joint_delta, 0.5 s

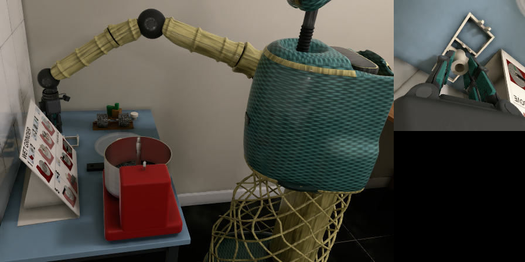R joints 110 8 9 56 -14 -55 -25, 978 -272 82, 0 0 -100, -48 88 0, 31. Torso joints 609. Base. Camera 563 1140 861, -14 -87 -47, -99 10 9

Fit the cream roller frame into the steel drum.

R610519496637480524466490 B500500500
